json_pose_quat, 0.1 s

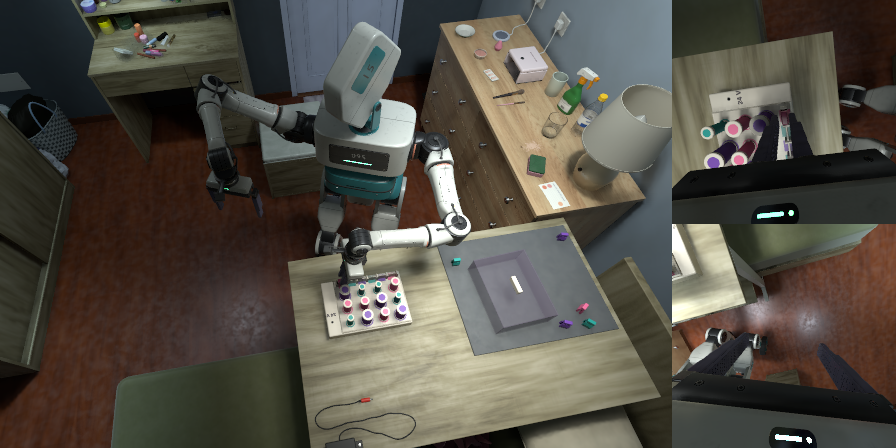R 381 -355 252, 0 0 -100, 0 -100 0, 128. L 490 22 106, 7 -17 -98, -92 -38 0, 19. Base. Camera 1007 124 1375, -49 -12 -86, -22 98 -1
{"right": {"position": [0.381, -0.355, 0.252], "rotation": [0.000, 1.000, 0.000, 0.000], "gripper": 0.128}, "left": {"position": [0.490, 0.022, 0.106], "rotation": [0.052, 0.828, -0.553, 0.078], "gripper": 0.019}, "base": [0.000, 0.000, 0.000]}

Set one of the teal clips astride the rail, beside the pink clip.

{"left": {"position": [0.485, 0.033, 0.136], "rotation": [0.053, 0.828, -0.553, 0.077], "gripper": 0.024}}
